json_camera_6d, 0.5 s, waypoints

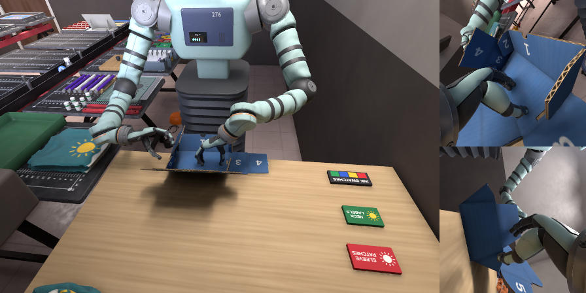R -175 10 746, 72 70 -1, 69 -71 -12, 50, tips 13 8 105, 18 71 105, 4 71 106. L -27 53 786, 0 85 53, 100 5 -9, 49, tips 13 -8 105, 18 -70 105, 3 -70 105. Base. Camera 562, -3 -76 -64
{"right": {"position": [-0.175, 0.010, 0.746], "rotation": [0.095, -0.081, 0.992, 0.692, -0.711, -0.125], "gripper": 0.050, "thumb": [0.013, 0.008, 0.105], "index": [0.018, 0.071, 0.105], "middle": [0.004, 0.071, 0.106]}, "left": {"position": [-0.027, 0.053, 0.786], "rotation": [0.100, -0.527, 0.844, 0.995, 0.051, -0.086], "gripper": 0.049, "thumb": [0.013, -0.008, 0.105], "index": [0.018, -0.070, 0.105], "middle": [0.003, -0.070, 0.105]}, "base": [0.000, 0.000, 0.000]}

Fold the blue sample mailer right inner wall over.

{"right": {"position": [-0.161, 0.024, 0.757], "rotation": [0.089, 0.005, 0.996, 0.888, -0.452, -0.077], "gripper": 0.049, "thumb": [0.013, 0.009, 0.105], "index": [0.018, 0.070, 0.105], "middle": [0.004, 0.070, 0.106]}, "left": {"position": [-0.025, 0.058, 0.793], "rotation": [0.106, -0.530, 0.842, 0.994, 0.047, -0.096], "gripper": 0.054, "thumb": [0.014, -0.005, 0.105], "index": [0.021, -0.074, 0.106], "middle": [0.003, -0.071, 0.105]}, "base": [0.000, 0.000, 0.000]}
